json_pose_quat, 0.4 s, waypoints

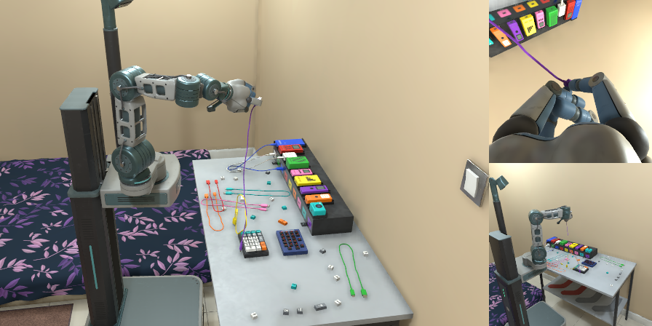R 459 -52 498, 63 65 -42, 29 31 91, 0, tips 0 21 128, 9 0 153, 0 -19 96, -9 0 153. Base. Camera 322 -1707 1115, 6 89 -46, 100 -6 2
{"arm": {"position": [0.459, -0.052, 0.498], "rotation": [0.204, 0.317, 0.782, 0.496], "gripper": 0.000, "thumb": [0.000, 0.021, 0.128], "index": [0.009, 0.000, 0.153], "middle": [0.000, -0.019, 0.096], "ring": [-0.009, 0.000, 0.153]}, "base": [0.000, 0.000, 0.000]}

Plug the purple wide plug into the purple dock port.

{"arm": {"position": [0.463, -0.053, 0.529], "rotation": [0.224, 0.330, 0.762, 0.510], "thumb": [0.000, 0.027, 0.122], "index": [-0.008, 0.000, 0.141], "middle": [0.000, -0.023, 0.098], "ring": [0.008, 0.000, 0.141]}}
